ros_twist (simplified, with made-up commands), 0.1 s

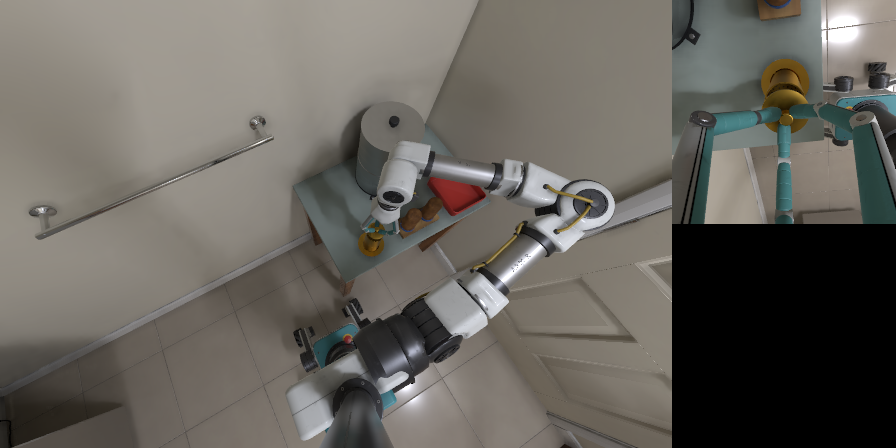R 368 -282 179, 1 1 -100, -82 57 0, 10, tips 0 -9 198, 12 7 199, -10 6 199. Base. Camera 165 -35 984, 32 -16 -93, -45 -89 0

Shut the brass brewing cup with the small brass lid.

twist: {linear: {x: 0.000, y: 0.000, z: 0.000}, angular: {x: 0.00, y: 0.02, z: 0.00}}
gripper: {position: 0.000}
thumb: {thumb_x: 0.000, thumb_y: 0.000, thumb_z: 0.000}
index: {index_x: 0.000, index_y: 0.000, index_z: 0.000}
middle: {middle_x: 0.000, middle_y: 0.000, middle_z: 0.000}
cmd_vel: {linear: {x: 0.000, y: 0.000}, angular: {z: 0.00}}
